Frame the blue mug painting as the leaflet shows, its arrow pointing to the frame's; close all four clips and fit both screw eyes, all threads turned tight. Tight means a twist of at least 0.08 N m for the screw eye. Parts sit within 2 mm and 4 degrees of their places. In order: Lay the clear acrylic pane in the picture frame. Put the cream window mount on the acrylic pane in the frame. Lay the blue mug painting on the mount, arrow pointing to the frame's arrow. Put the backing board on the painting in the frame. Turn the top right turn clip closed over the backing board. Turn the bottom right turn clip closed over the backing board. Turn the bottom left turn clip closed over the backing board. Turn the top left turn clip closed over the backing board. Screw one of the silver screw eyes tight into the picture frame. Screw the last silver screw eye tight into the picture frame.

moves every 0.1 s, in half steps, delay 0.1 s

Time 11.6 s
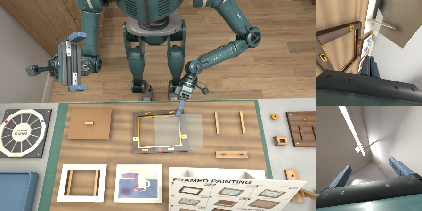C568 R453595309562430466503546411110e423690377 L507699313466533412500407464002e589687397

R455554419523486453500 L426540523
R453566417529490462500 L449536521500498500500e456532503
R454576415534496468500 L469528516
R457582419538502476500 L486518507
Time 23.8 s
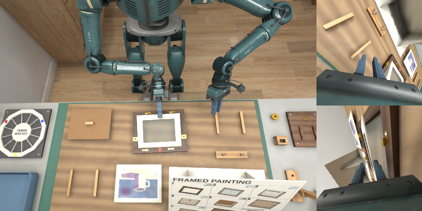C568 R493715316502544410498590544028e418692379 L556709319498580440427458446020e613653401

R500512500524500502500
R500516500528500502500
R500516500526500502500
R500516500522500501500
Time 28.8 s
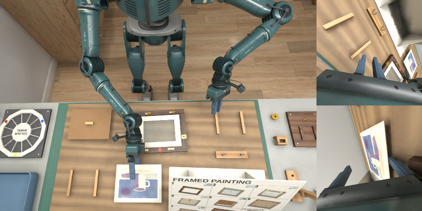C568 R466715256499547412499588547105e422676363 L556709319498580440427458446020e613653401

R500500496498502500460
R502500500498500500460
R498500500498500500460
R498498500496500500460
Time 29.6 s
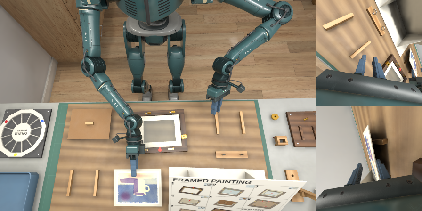C568 R466715255498540409499591540033e423677364 L556709319498580440427458446020e613653401

R500498500492500499500
R498498498494500500500
R500500498496500500500
hold
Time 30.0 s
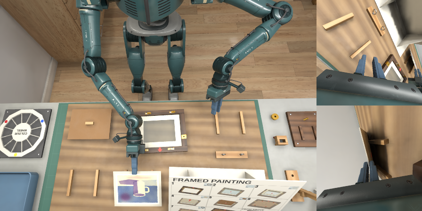C568 R466715255498536407499593536002e423678365 L556709319498580440427458446020e613653401

hold
hold
R496482504
R491462509
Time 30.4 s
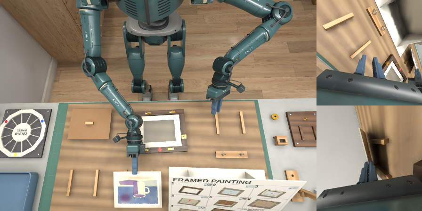C568 R466713255498536407499593536002e422678365 L556709319498580440427458446020e613653401

R476440522500498504500
R464426536499496508500e417484507
R459426547499490522500
R462432554500486536500
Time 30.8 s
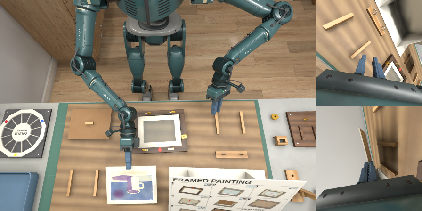C568 R459699262498536407490593536002e407675367 L556708319498580440427458446020e613653401

R470446554501482548500
R479454551500478554500
R485464547500476556500
R489470543498476558500
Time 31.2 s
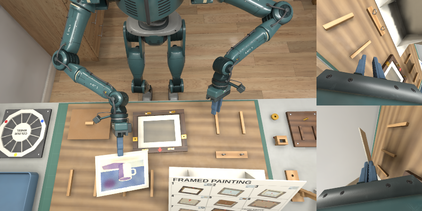C568 R454688273499537407451581532002e393667368 L556709319498580440427458446020e613653401

R495476542498478558500
R499478542498478556500
R501482540498476556500
R503486538500476556500
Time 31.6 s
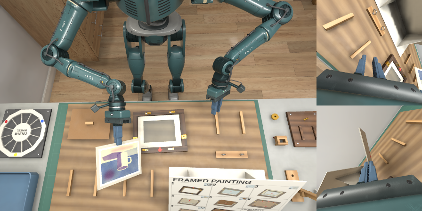C568 R454683282500536407417553520002e387660368 L556709319498580440427458446020e613653401

R508488537500478556500
R512490537498478556500
R512494537498476556500
R514496535498476556500e501466488
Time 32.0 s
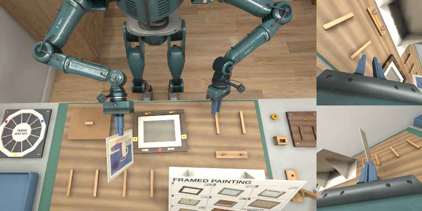C568 R456681289500536407402518507002e385655367 L556709319498580440427458446020e613653401

R516498535498478556500
R520502535498478556500
R522504534498478554500
R522506534498476554500
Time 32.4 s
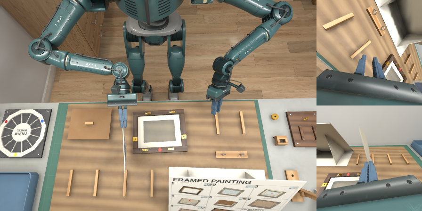C568 R460681298501536407405471488002e387647364 L556709319498580440427458446020e613653401

R524510534498476556500
R526512534496476556500
R530514532496478554500
R532518532498478554500
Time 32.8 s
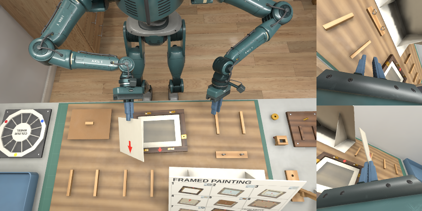C568 R466683305503536407429435473002e392643359 L556709319498580440427458446020e613653401

R534522532498478556500
R538526531496476556500
R544534529496476556500
R548540529498478554500
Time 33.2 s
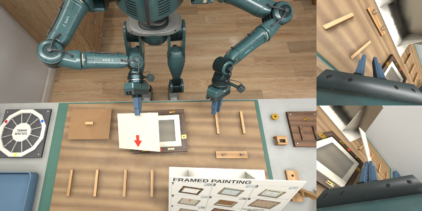C568 R474689312504535407468412465002e404640354 L556708319498580440427458446020e613653401

R556550528499480548500
R561558524497484542500
R557560518498490528500
R546554509499494512500
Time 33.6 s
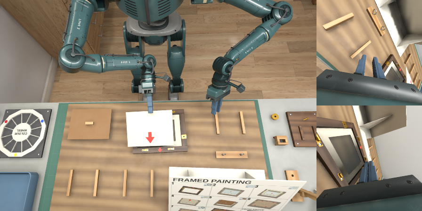C568 R487701317503535407500407465002e422645351 L556709319498580440427458446020e613653401

R532542504
R520530503
R514520503
R510512501
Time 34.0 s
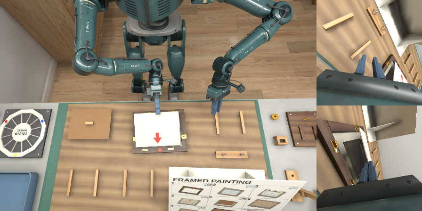C568 R492708318504536407502407464002e428650352 L556709319498580440427458446020e613653401

R504504500500500500500
R500502500
hold
hold
R502502500
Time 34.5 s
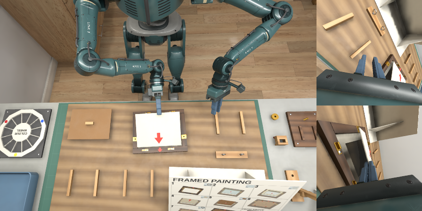C568 R493709318504536407502407464002e428650352 L556709319498580440427458446020e613653401

R502506498498500500500
R502510498
R502512498498500500500
R502510498
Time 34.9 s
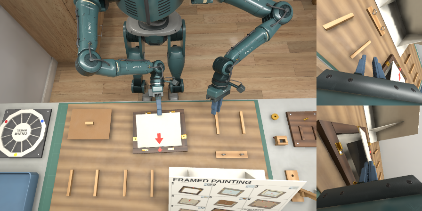C568 R493711317504535406502406465002e429652352 L556709319498580440427458446020e613653401

R502508498500500500515
R500506498502500500500
R500504498504500500525
R500502498508500501500
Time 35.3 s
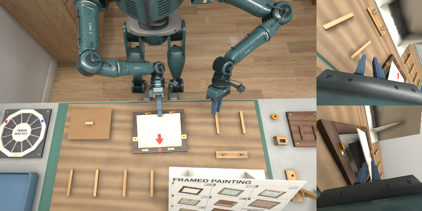C568 R494713317504536407502407464021e430652352 L556709319498580440427458446020e613653401

R500500498512500501500
R500504500518500501500
R500508500522500501500
R500514500524500500500
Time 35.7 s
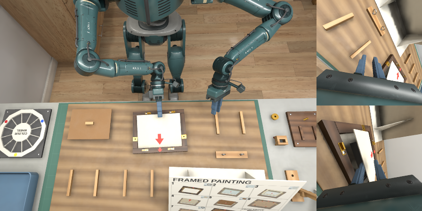C568 R494714317504547412502412453028e427650352 L556709319498580440427458446020e613653401

R500518500526500500500
R500518500526500502500
R500516500522500501500
R500512502514500501500
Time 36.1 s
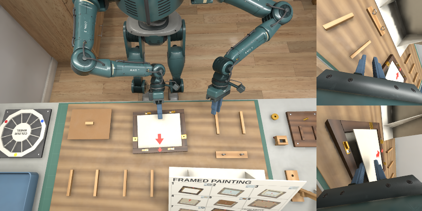C568 R494718317503563422503422437028e425649351 L556709319498580440427458446020e613653401

R500508504508500501500
R500504506
R499502510
R499500512
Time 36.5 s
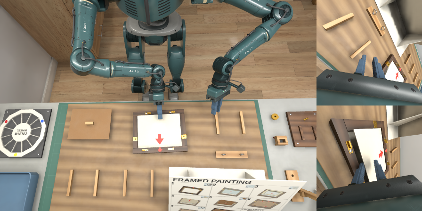C568 R493719318503566425503425434028e425649352 L556709319498580440427458446020e613653401

R499498512
R499494516
R499490516
R499492510
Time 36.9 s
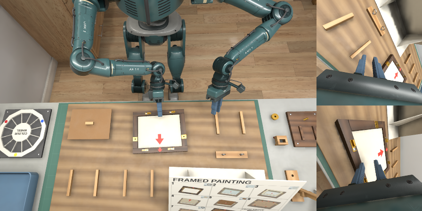C568 R493717321503566425503425434028e424649351 L556709319498580440427458446020e613653401

hold
hold
hold
R494490502502502498536
R482480507502506494500
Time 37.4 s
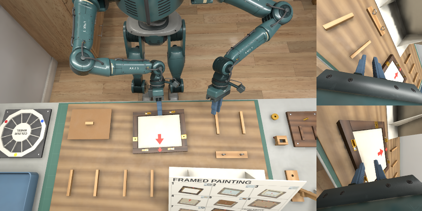C568 R493717322503566425502425434028e424648351 L556709319498580440427458446020e613653401

R453484517503514484500
R426494525506524476500
R406502526508532470500
R396502525508536466500
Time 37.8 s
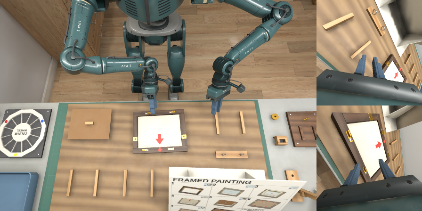C568 R481714326502568427483428433064e408648354 L556709319498580440427458446020e613653401

R392502521508538464500
R391502515511538463500
R389502505511540463500
R390502497508542464500
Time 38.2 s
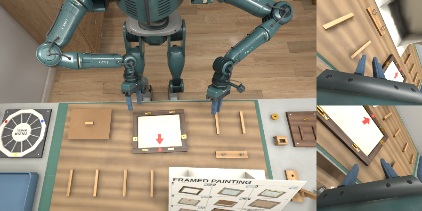C568 R457715330502572431446443438064e382649367 L556709319498580440427458446020e613653401

R394504491508544464500
R397502483510544465500
R398500473510544467500
R398500465508544466500
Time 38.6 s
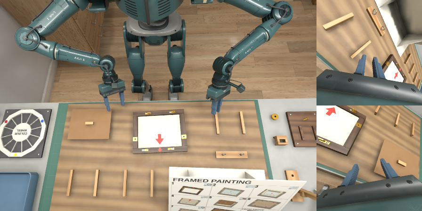C568 R434715328500577436416465458064e365645385 L556709319498580440427458446020e614653401

R406502460508544468500
R415502456508540470500
R431500457506534476500
R444500462503528482500
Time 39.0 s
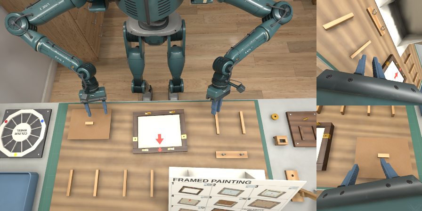C568 R414716319499580441402488486064e359642394 L556709319498580440427458446020e613653401

R464500474503520488500
R477500482503512492500
R485500489502508494500
R488500493
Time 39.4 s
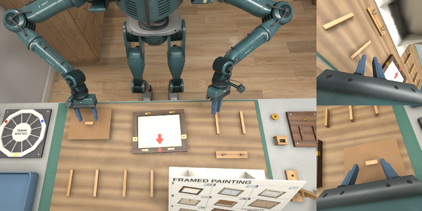C568 R407716314498582442400497499064e358641395 L556709319498580440427458446020e613653401

R494500496500502500500
hold
hold
hold
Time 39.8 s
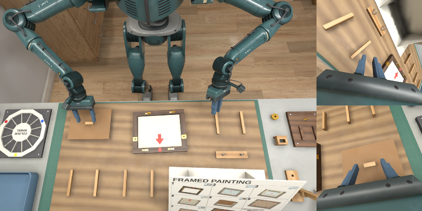C568 R405716313498582443400498501064e358641395 L556709319498580440427458446020e613653401

R500512496
R501524492
R501526492
R500524494
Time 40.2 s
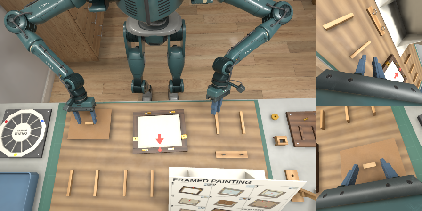C568 R405720312498582443400498501064e359643393 L556709319498580440427458446020e613653401

R500518496
R500514498
hold
hold
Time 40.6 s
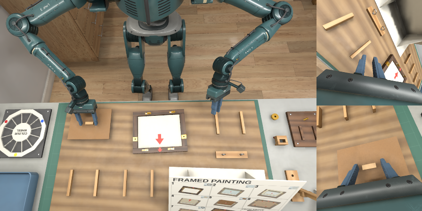C568 R405723311498582443400498501064e360644392 L556709319498580440427458446020e613653401

hold
R500500500500502500460
R500500500500502500460
R500500500500500500460
R500500500500500500460
